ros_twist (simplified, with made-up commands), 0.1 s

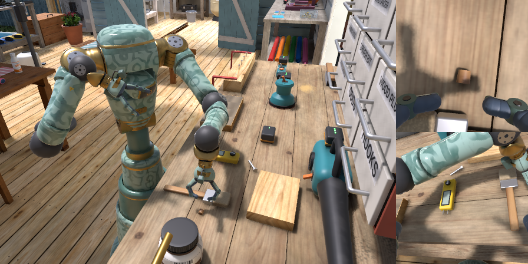R 307 -47 261, 37 73 -58, 76 -59 -27, 83, tips 0 -50 96, 0 49 97. L 523 27 41, 26 -23 -94, -67 -74 -1, 26, tips 0 18 84, 0 -18 85. Camera 1027 -237 607, -76 38 -52, 46 89 -2

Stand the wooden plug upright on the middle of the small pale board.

right_twist: {linear: {x: 0.000, y: 0.000, z: 0.000}, angular: {x: 0.00, y: 0.00, z: 0.00}}
right_gripper: {position: 0.083}
right_thumb: {thumb_x: 0.000, thumb_y: 0.000, thumb_z: 0.000}
right_index: {index_x: 0.000, index_y: 0.000, index_z: 0.000}
left_twist: {linear: {x: -0.001, y: -0.004, z: -0.009}, angular: {x: 0.05, y: 0.01, z: -0.27}}
left_gripper: {position: 0.026}
left_thumb: {thumb_x: 0.000, thumb_y: 0.000, thumb_z: 0.000}
left_index: {index_x: 0.000, index_y: 0.000, index_z: 0.000}
